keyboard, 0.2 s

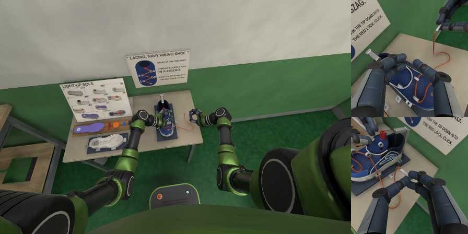R 107 840 508, -53 52 68, 57 -37 73, 0, tips 0 -6 144, 12 6 146, -12 0 144. L -41 830 496, 47 53 70, 62 36 -69, 13, tips 0 16 146, 12 -15 146, -12 -14 146. Base. Head -8 60. Camera 1003, 0 87 50, 100 0 0

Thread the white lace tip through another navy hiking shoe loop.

R> a35 f2 w3 k1 j1 L> d3 f3 w1
